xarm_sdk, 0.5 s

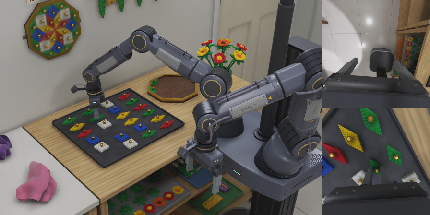R 355 -674 30, -1 0 -100, -45 -89 0, 20. L 423 140 280, 0 0 -100, 0 -100 0, 110. Base. Camera 1110 868 1189, -49 -67 -55, -81 59 0
right.set_servo_cartesian([355.2, -673.7, 30.1, -180.0, 0.3, -27.0])
right.set_gripper_position(157)
left.set_servo_cartesian([422.6, 140.3, 279.8, -179.9, 0.1, 0.0])
left.set_gripper_position(850)
base.move(0.0, 0.0, 0.0)

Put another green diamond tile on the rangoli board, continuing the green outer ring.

right.set_servo_cartesian([352.8, -673.9, 48.3, -180.3, 0.0, -27.0])
right.set_gripper_position(57)
left.set_servo_cartesian([422.8, 140.2, 279.8, -180.0, 0.1, 0.0])
